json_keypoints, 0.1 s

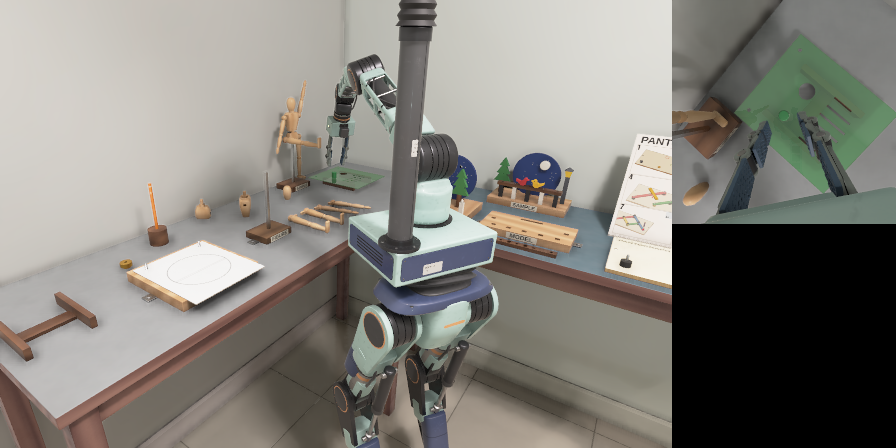R 764 -118 988, 30 -3 -95, -9 -100 0, 45. Base. Camera -760 610 1438, 83 -40 -40, -43 -90 1
{"arm": {"points": [727.7, -114.5, 1102.5, 766.9, -85.2, 988.2, 761.1, -149.9, 988.1]}, "base": [0.0, 0.0, 0.000]}

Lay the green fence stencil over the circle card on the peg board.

{"arm": {"points": [736.4, -114.9, 1076.5, 775.4, -85.5, 962.2, 769.6, -150.3, 962.0]}, "base": [-0.4, 0.1, 0.000]}
